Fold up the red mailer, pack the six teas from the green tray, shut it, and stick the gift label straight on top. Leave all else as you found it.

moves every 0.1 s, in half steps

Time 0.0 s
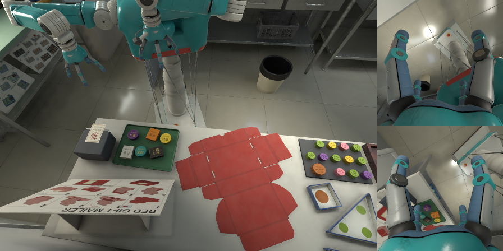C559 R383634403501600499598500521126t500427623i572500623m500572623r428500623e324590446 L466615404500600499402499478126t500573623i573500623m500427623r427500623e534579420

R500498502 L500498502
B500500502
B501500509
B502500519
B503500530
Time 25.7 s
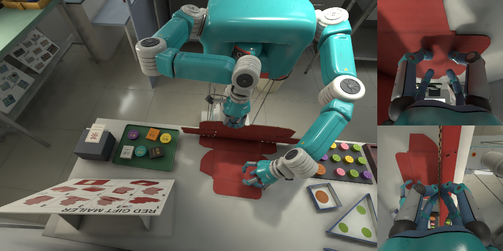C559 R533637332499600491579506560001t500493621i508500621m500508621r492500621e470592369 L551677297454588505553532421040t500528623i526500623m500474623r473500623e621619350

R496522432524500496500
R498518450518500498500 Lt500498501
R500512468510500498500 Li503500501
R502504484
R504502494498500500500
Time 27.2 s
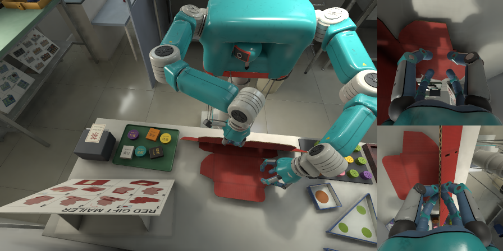C559 R531641320502600508579494561001t500493621i508500621m500508621r492500621e479595366 L569666295461592505555528421039t500526623i527500623m500474623r473500623e636610348

R500520500508500500500 L612452484498500484500
R502530500512500500500 L612452486498500484500
R502538502514500500500 L612448490500500488500
R502534502510500500500 L602444502502502502500
R500528502508500500500 L588442514502502512500
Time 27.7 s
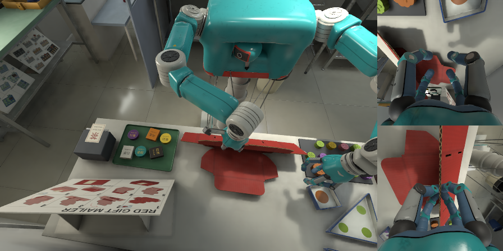C559 R531646319503598518579487559001t500494621i508500621m500508621r492500620e483599364 L599653292469595504557522421040t500527623i527500623m500474623r473500623e655601350

R502516506502500500500 L566452518502500516500
R502504514498500502500t500525479 L538466516502500516500
R502486522492500502500 L518480510502500510500
R504466528484500504500
R504448532476500504500
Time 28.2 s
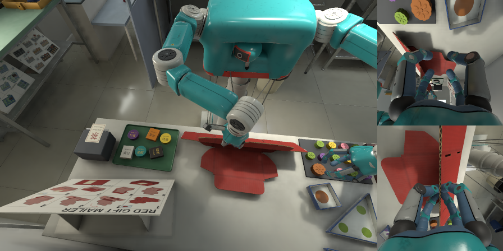C559 R531643322502599514580490559001t500494621i508500621m500508621r492500620e479597365 L609645295460591505555529421040t500527623i527500623m500474623r473500623e667600355

R504440534470500504500
R506448538464500506500
R506460544456500506500 L500498502
R506478548450498506500
R506492548450498506500
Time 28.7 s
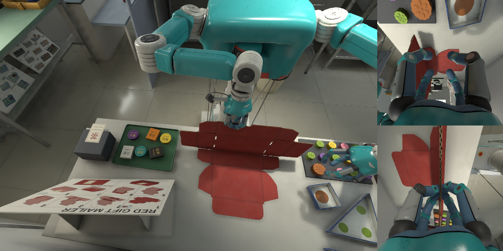C559 R533632331497597477579516559000t500494620i508500621m500508621r492500620e468587370 L609645295460591506554529421040t500527623i527500623m500474623r473500623e667600355

R506498540460500506500
R504498526474500504500
R502500514486500502500
hold
hold
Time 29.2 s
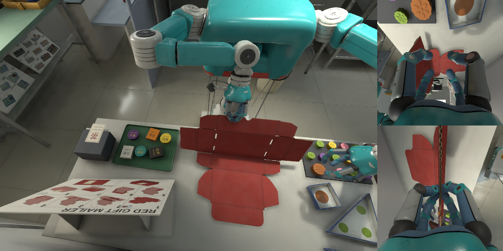C559 R534632337494590456579531553000t500494620i508500621m500508621r492500620e466585372 L609645295460591505555529421040t500527623i527500623m500474623r473500623e667600355

hold
R502506510496500500500
R502516518490500502500
R504530528482500502500
R506544536476500502500
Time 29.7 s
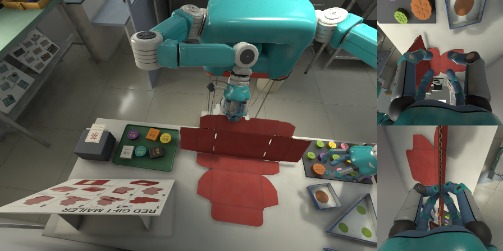C559 R534636340493586450578536551000t500494620i508500621m500508621r492500620e466587371 L609645295460591505555529421040t500527623i527500623m500474623r473500623e667600355

R506552540480500502500
R504556538486500502500
R504560536496500500500
R504564532508500500500e510536490
R502562522524500498500
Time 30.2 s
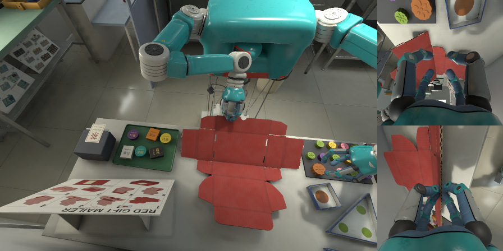C559 R535652349493581443578541547000t500494620i508500621m500508621r492500620e469596368 L609645295460591505555529421040t500527623i527500623m500474623r473500623e667600354

R500560514536500496500
R498552502548500494500
R498548494554500494500
R498536484554500494500
R498526482550500494500
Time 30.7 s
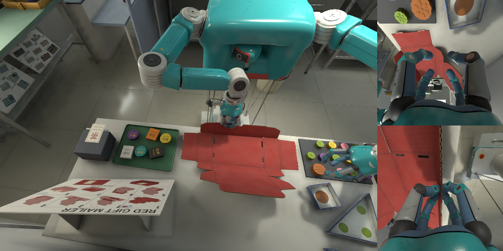C559 R535666349497598480579515559000t500494620i508500621m500508621r492500620e466605369 L609645295460591505555529421040t500527623i527500623m500474623r473500623e667601354

R498516486538500494500
R500512492524500496500
R500504498512500498500
R500500502506500500500
R500500502
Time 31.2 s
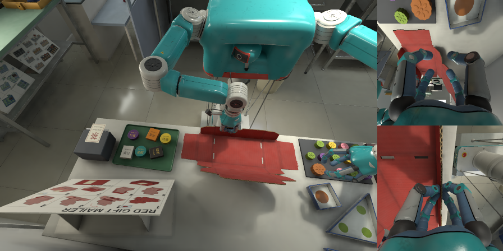C559 R535669347500600500580500560000t500494620i508500621m500508621r492500620e466608369 L609645295460591505555529421040t500527623i527500623m500474623r473500623e667601354

hold
hold
R500500498510500500500 L496500512496508504500t500505500i504500500m500495500r495500500
R498502492520498498500 L492502524490516510500t500513500i513500500m500487500r487500500
R498506484534498496500 L486508540482528516500t500521500i521500500m500479500r479500500
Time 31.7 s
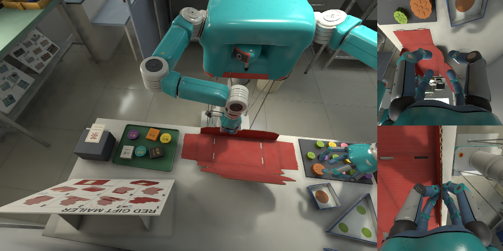C559 R535669346501600506579495561000t500494620i508500621m500508621r492500620e467609369 L608646297457590505549528417048t500531623i530500623m500470623r470500623e670602356

R498508478546498496500 L480512554476538520500t500520500i522500500m500478500r479500500
R498512476552498496500 L472516564474546524500t500514500
R498514476550498494500 L466520568472548526500
R498516480548500494500 L458526568472546526500
R498516484544500496500 L456528564476544524500i501500500
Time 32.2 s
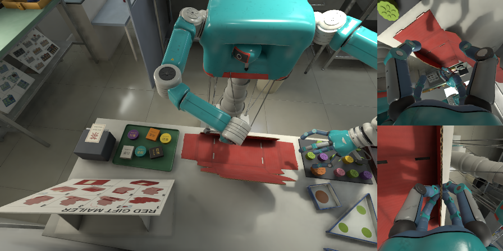C559 R534670340506588547578466553000t500494620i508500621m500508621r492500620e480615365 L599651314441580504507510401089t500551623i551500623m500449623r449500623e682610363

R500514490534498496500 L462524550482534520500r499500500
R500510496522498498500e544506496 L472514532488522514500
R500504504502500502500e506490498 L486506518494510506500
R500500512482500504500t500524480m500465465r533501468
R500496522462500506500 L500496502500500500500
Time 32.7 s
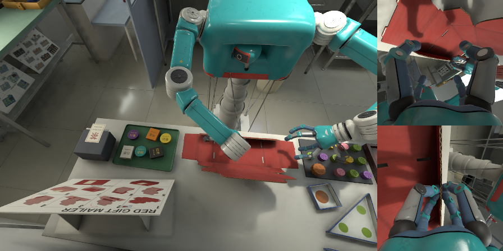C559 R534671339507582557577459549000t500494620i508500621m500508621r492500620e485616364 L593655321434574508488500401090t500552623i552500623m500448623r449500623e683615365

R502494528450500508500
R502496532446500508500
R502500532448500506500
R500502526460500504500
R500504518472500504500
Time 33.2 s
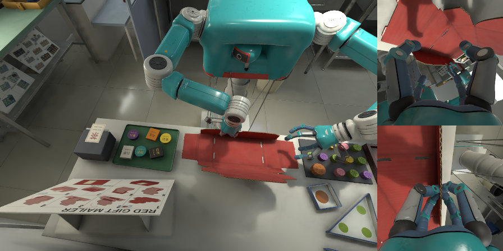C559 R535669345503599516579488560000t500494620i508500621m500508621r492500620e470606368 L593655321434574508488500401090t500552623i552500623m500448623r449500623e683616365

R500506510486500502500
R498506504
hold
R498506502500500502500
hold
hold
L500498500
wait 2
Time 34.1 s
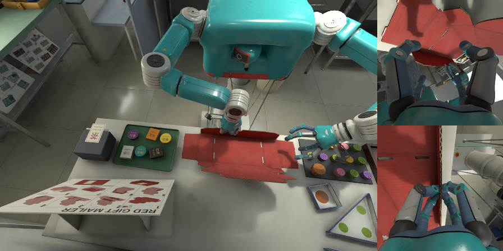C559 R535669346502599510579492561000t500494620i508500621m500508621r492500620e468604368 L593655321434574508488500401090t500552623i552500623m500448623r449500623e683615364

Lt500509500i491500500m500491500r495500500
Lt500509501i485500501m500490500
Lt500518497i490500503m500481496
L500498500t500524492i491500503m500481495
Lt500524491i490500502m500481494
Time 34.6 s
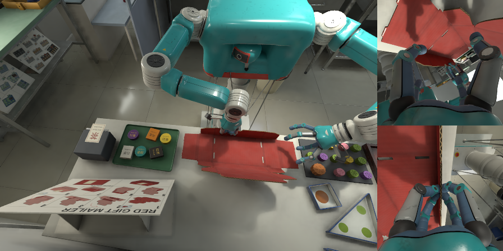C559 R535669346502599510579492561000t500494620i508500621m500508621r492500620e468604368 L593655321434574508488500401126t500574619i540500626m500429620r444500623e683616364

Lt500518492i487500500m500483493
Lt500512494i486500499m500486493
Lt500510494i486500498m500489494
Lt500508495i487500498m500492496
Lt500507495i487500498m500494497
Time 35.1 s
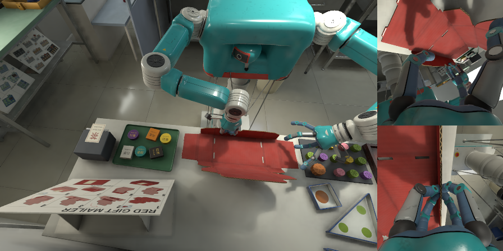C559 R535669346502599510579492561000t500494620i508500621m500508621r492500620e468604368 L593655321434574508488500401126t500593610i521500625m500411612r444500623e683616364

Lt500507495m500494497
Lt500507495m500495497
Ri466501467m500465464r533501468 Lt500506494m500495496
Ri466501467r533501468 L498506500500500502500t500503497m500496497e498498502
Ri466501467r533501468 L494516500t500500499
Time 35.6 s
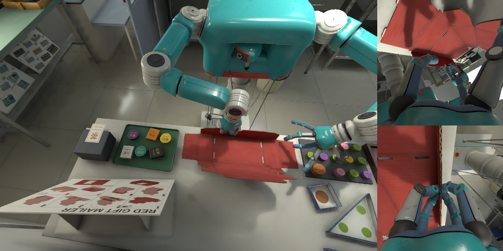C559 R535669346502599510579492561000t500494620i508500621m500508621r492500620e469604368 L592656321433574508488500401126t500600604i514500623m500404608r444500623e683615365

Ri466501467r533501468 L490532498500498504500t500498501
Ri466501467r533501468 L488546498500498506500
Ri466501467r533501468 L484544496500498506500
Ri466501466r533501468 L480540498
Ri466501466r533501468 L476534502
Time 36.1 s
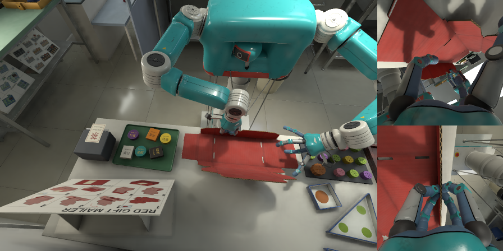C559 R535669346502599510579492561000t500494620i508500621m500508621r492500620e469604368 L588668320430571508489500401126t500598605i514500623m500403607r444500623e680622364

Ri466501466r533501468 L474528504
Ri466501466r533501468 L474526504
Ri466501466r533501468 L476522504500500498500
Ri466501466r533501468 L482516502
Ri466501466r533501468 L488510500
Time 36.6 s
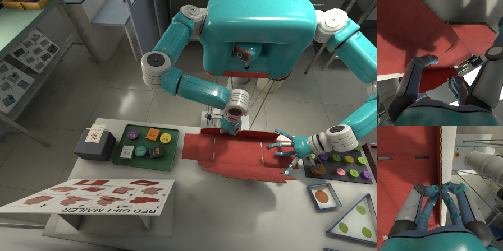C559 R535669346502599510579492561000t500494620i508500621m500508621r492500620e469604368 L582674321431572508489500401126t500598605i514500623m500403607r444500623e675626362

Ri466501466r533501468
Ri466501466r533502468
Ri466501466r533502468
Ri466502466r533502468
Ri466502466r533502468 Lt500498503m500505505
Ri466502466r533502468 Lt500487511m500515511
Ri466502466r533502468 Lt500475518m500517512
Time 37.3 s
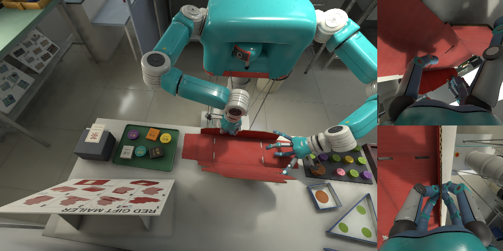C559 R535669346502599510579492561000t500494620i508500621m500508621r492500620e469604368 L582674321431572508489500401126t500593611i514500623m500409612r444500623e675626362

Ri466502466r533502468 Lt500481513m500498498
Ri466502466m500465463r533502468 Lt500474513m500503502
Ri466502466r533502468 Lt500476510m500514508
Ri466502466r533502468 Lt500483507m500518510
Ri466502466r533502468 Lt500491501m500519509
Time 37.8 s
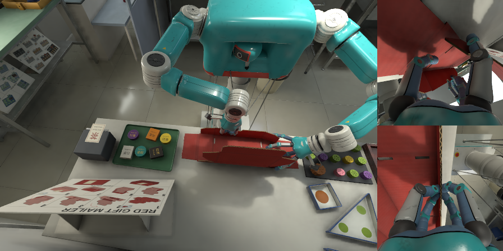C559 R535669346502599510579492561000t500494620i508500621m500508621r492500620e469604368 L582674321431572507489500401126t500565626i514500623m500422620r444500623e675626362

Ri466502466r533502468 Lt500502497m500519508
Ri466502466r533502468 Lt500509493m500520506
Ri466502466r533502468 Lt500509493m500520505
Ri466502466r533502468 Lt500503495m500518504
Ri466502466r533502468 Lt500492499m500513502
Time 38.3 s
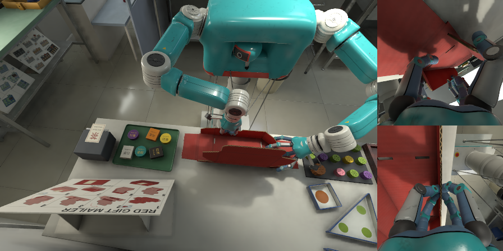C559 R535669346502599510579492561000t500494620i508500621m500508621r492500620e469604368 L582674321431572508489500401116t500571618i514500623m500442627r444500623e675626362

Ri466502466r533502468 Lt500478502m500506500
Ri466502466r533502468 Lt500466502m500502499
Ri466502466r533502468 Lt500470501
Ri466502466r533502468 Lt500477502m500502499
Ri466502466r533502468 Lt500489505
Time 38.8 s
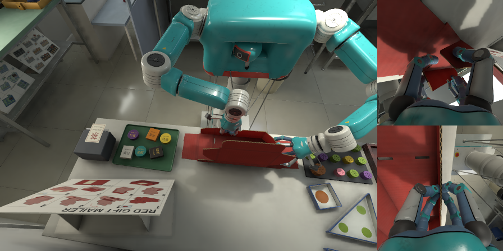C559 R535669346502599510579492561000t500494620i508500621m500508621r492500620e469604368 L582674321431572508489500401080t500536622i514500623m500443626r444500623e675626362

Rt500523481i466502467r533502469 Lt500499504m500504500
Ri466502467r533502469 Lt500514502
Ri466502467r533502469
Ri466502467r533502469
Ri466502467r533502469
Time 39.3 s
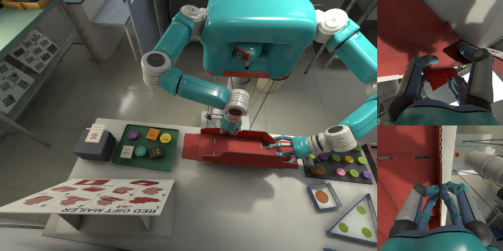C559 R535669346502599510579492561000t500494620i508500621m500508621r492500620e469604368 L582674321431572508489500401091t500549625i514500623m500444626r444500623e675626362

Ri466502467r533502469 Lt500510497
Ri466502467r533502469 Lt500514494m500504500
Ri466502467r533502469 Lt500517493
Ri466502467r533502469 Lt500512495m500504499
Ri466502467r533502469 Lt500499501
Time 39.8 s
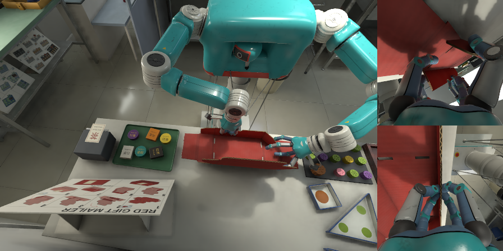C559 R535669346502599510579492561000t500494620i508500621m500508621r492500620e469604368 L582674321431572508489500401108t500567618i514500623m500446625r444500623e675626362

Ri466502467r533502469 Lt500491504
Ri466502467r533502469 Lt500489505m500504500
Ri466502467r533502469 Lt500489504m500504500
Ri466502467r533502469 Lt500487503m500504499
Ri466502467r533502469 Lt500488502
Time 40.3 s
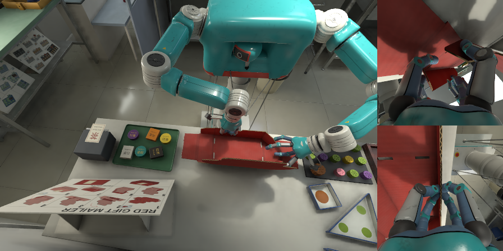C559 R535669346502599510579492561000t500494620i508500621m500508621r492500620e469604368 L582674321431572508489500401091t500551624i514500623m500447624r444500623e675626362

Ri466502467r533502469 Lt500493502
Ri466502467r533502469 Lt500501500m500503499
Ri466502467r533502469 Lt500511498m500504499
Ri466502467r533502469 Lt500518495
Ri466502466r533502468 L496498502t500521493
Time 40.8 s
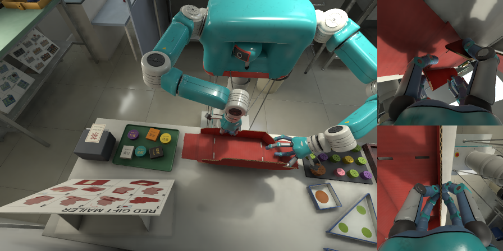C559 R535669346502599510579492561000t500494620i508500621m500508621r492500620e469604368 L582674321431572508489500401098t500561622i514500623m500449623r444500623e675626362

Ri466502466r533502468 L492498502
Ri466502466r533502468 L486498500500500498500t500491502
Ri466502466r533502468 L480498500500500496500m500503499
Ri466502466r533502468 L472498502498500492500t500483504m500502499
Ri466502466r533502468 L466500506498500488500t500482502
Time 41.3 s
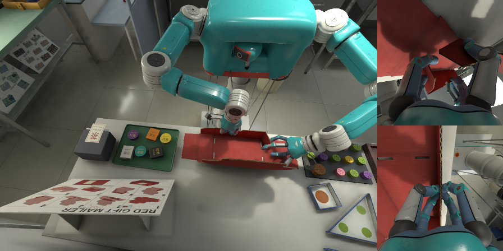C559 R535669346502599510579492561000t500494620i508500621m500508621r492500620e469604368 L577675321434575507489500401090t500556623i514500623m500452622r444500623e671625360

Ri466502466r533502468 L460498508498500484500t500483502
Ri466502466r533502468 L458498508498500482500t500487502
Ri466502466r533502468 L454500510498502482500t500497502
R502506500t500524480i466500467m500466466 L454500508498502482500t500510500
L462498504498500482500t500524497
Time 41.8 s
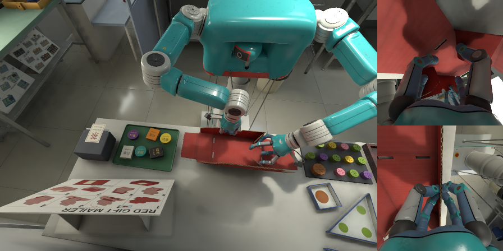C559 R535669346502599511579492560000t500494620i508500621m500508621r492500620e469604368 L567675322447585505489499401081t500548625i513500623m500453621r444500623e660620353

L470496504500500486500
L492492502500500496500
L516486498500500508500
L542476496502500516500t500489501
L556466496504500522500t500479500
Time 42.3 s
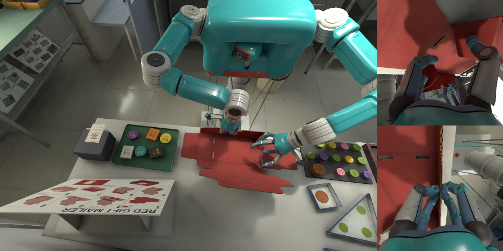C559 R535669346502599511579492560000t500494620i508500621m500508621r492500620e469604368 L570671322444583506489500401093t500560623i513500623m500453622r444500623e661619353

L566456494504500522500t500479499
L570448494502500518500t500495500
L574446498500500512500t500506500
L574446504502500508500t500509501
L562458506t500506500
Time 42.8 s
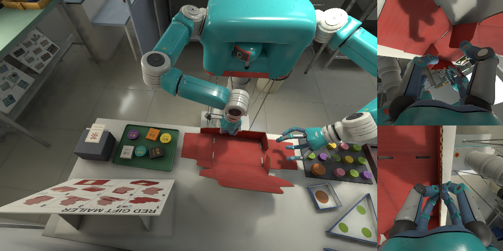C559 R535669346502599511579492560000t500494620i508500621m500508621r492500620e469604368 L589658322434575507489500401087t500553623i513500623m500453622r444500623e679616362

L544470506500502502500
L522484504
L508494502
hold
hold
L508498500506494500500t500492500i526500501m500502502r510500500
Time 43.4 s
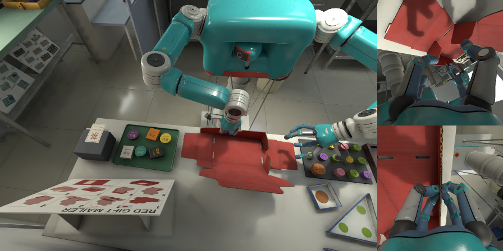C559 R535669346502599511579492561000t500494620i508500621m500508621r492500620e469604368 L593655322434574508488500401088t500554623i513500623m500453622r444500623e684614365

L516498498512486500500i532500500
L528496496520478500500
L538494494526472502500t500497500
R498500502498498496500 L546494494530466502500
R494494502498498492500 L548496494534464502500
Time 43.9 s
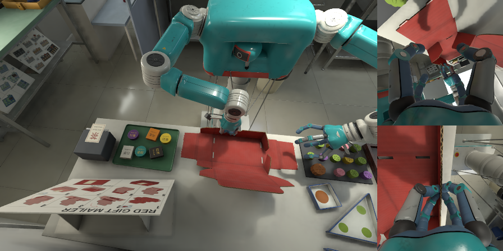C559 R535669346503599510579491561000t500494620i508500621m500508621r492500620e468604369 L601655321431572507510519402078t500546623i544500624m500454623r454500623e688613369

R490484502498498486500 L548496494534464502500
R486474504498500480500 L546494494532466500500
R484470504496500474500 L540500496528470500500
R480470504496500474500 L530506498522476502500
R478470504496500472500 L520514500514486502500
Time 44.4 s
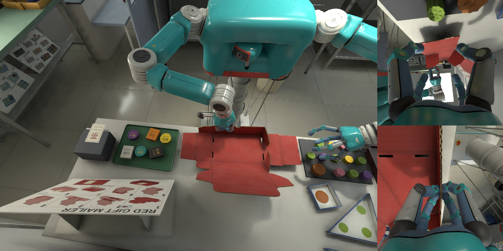C559 R531663346521597507576479561000t500494620i508500621m500508621r492500621e456604375 L613655319428569506537545419078t500546623i545500624m500455623r454500623e694611374

R480472504498500472500 L508520502506494504500
R480476504498500474500 L500524502
R480480504498500476500 L500522500500500502500
R484484504498500480500 L500516502500500502500
R490490504498500486500 L500510502500500502500
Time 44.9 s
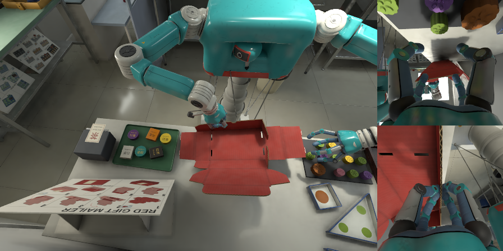C559 R526657347542591505570465562000t500494620i508500621m500508621r492500621e444606384 L614661319426567506538549421078t500546623i545500624m500455623r454500623e694614375

R496494502
hold
hold
hold
L492498504
L480498504
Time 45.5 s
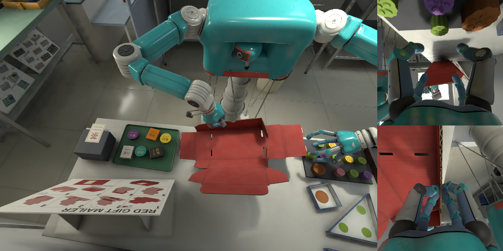C559 R526657347544590504569463562000t500494620i508500621m500508621r492500621e443606385 L613662319426567506537549421078t500546623i545500624m500455623r454500623e694615375

L466500506
L456500508
R502498502 L454500508
R504500502502500502500 L456498506
R510508500502500510500 L464498506
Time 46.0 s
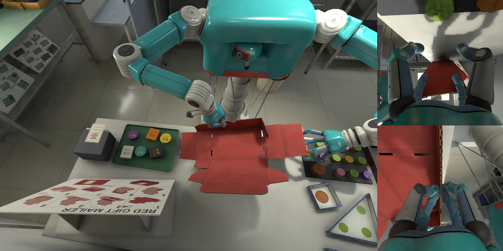C559 R526657347543590505569464562000t500494620i508500621m500508621r492500621e443606384 L602662321426567506537549421078t500546623i545500624m500455623r454500623e690616371

R516514500502500518500 L474500506
R522518498502500524500 L482500504
R524518498504500526500 L486498502
R522520500504500526500 L486498504
R520520500502498524500 L484500504
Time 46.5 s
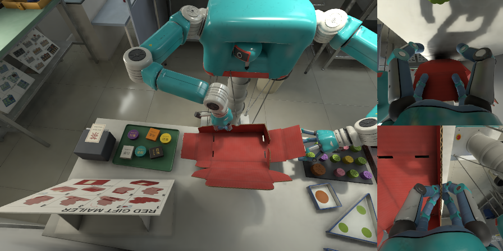C559 R531662346523597507576477561000t500494620i508500621m500508621r492500620e455604375 L597663321426567506537549421078t500546623i545500624m500455623r455500623e687617369

R516520500502498522500 L482500504500500502500
R512520500504500520500 L480498504500502504500
R510520500504500518500 L482498504
R510518500502500516500 L480498504500500504500
R510514502502498514500 L478498506500500504500
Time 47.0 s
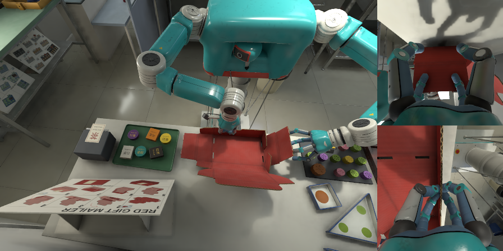C559 R534668346506599510579490561000t500494620i508500621m500508621r492500620e466604369 L592663322424565507536550421078t500546623i545500624m500455623r456500623e685619367

R506510502502500510500 L476496506500500504500r498500500
R502506502 L472492506500500504500
R502506502 L468494506500500506500r498500500
L468494504500500506500r498500500
L470494504502500506500
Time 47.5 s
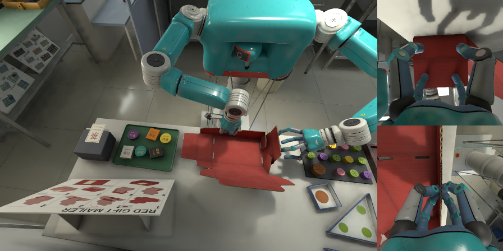C559 R535669346501599510579493561000t500494620i508500621m500508621r492500620e469604368 L584662323421561507533552421078t500546623i545500624m500455623r454500623e682621365

L474494504
L484496502500500504500
Rm500465465 L492496502
hold
hold
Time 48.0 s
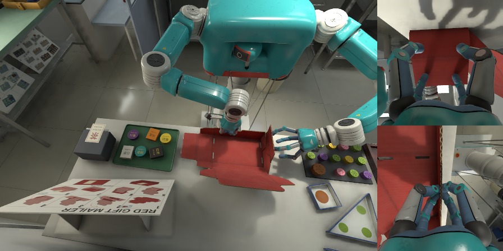C559 R535669346501599510579493561000t500494620i508500621m500508621r492500620e469604368 L580662324419559507532553422078t500546623i545500624m500455624r454500623e680622364

L500498500m500499499
L502498500t500496500i496500499m500504499r504500500
L512500502500500498500t500488500i488500500m500512500r512500500
L524502504500500496500t500488500i488500500m500512500
L542506506500500492500t500488500i488500500m500512500r512500500
L556506508498498490500t500488500i488500500m500512500r512500500
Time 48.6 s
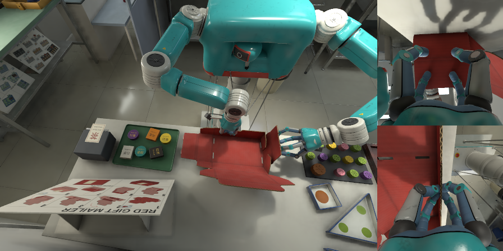C559 R535669346501599510579493561000t500494620i508500621m500508621r492500620e469604368 L585663324421561507534552422055t500534623i534500623m500466623r465500623e683620366

L564506520498498490500t500497499i495500499m500505499r504500499
L568506532498498490500t500486495i480500492m500520493r520500493
L562502548500500490500t500476488i465500481m500534481r534500482
L552492560500500490500t500469482i459500471m500541471r541500472
L532478578500500490500t500477486i470500479m500530478r530500479
